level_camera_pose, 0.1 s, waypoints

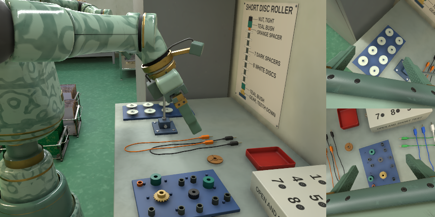R 56 250 582, 47 88 7, 15 0 -99, 110. L -119 244 1204, 52 78 35, 62 -6 -78, 110. Base. Camera 501, 0 37 93, 100 0 0
R514563395547588507515500401110 L470561551552578535562494422110 B500500500

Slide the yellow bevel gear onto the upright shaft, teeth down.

R512563393542591503509500400110 L470561551553577535557498418110
